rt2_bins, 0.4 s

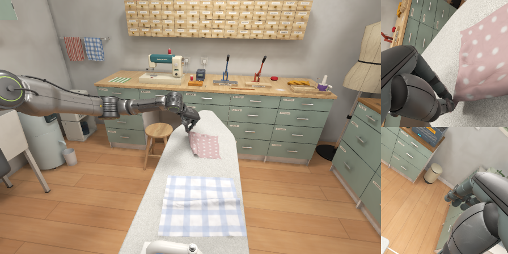R 708 45 1568, 0 0 -100, 100 0 0, 114, tips 18 -13 147, 25 124 148, 5 125 149, -15 125 145, -33 123 122. L 551 770 935, -24 33 -91, -79 -61 -1, 0, tips 17 -49 148, 19 -64 150, 8 -54 74, -12 -51 67, -26 -50 61. Camera 686 -169 1469, -11 87 -48, 99 14 1

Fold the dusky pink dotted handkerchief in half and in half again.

0 128 128 128 128 128 128 0 128 128 128 128 128 128 128 128 128 128 128 128 128 128 128 115 133 109 90 97 149 255 128 128 128 128 128 128 128 128 128 128 128 128 128 128 128
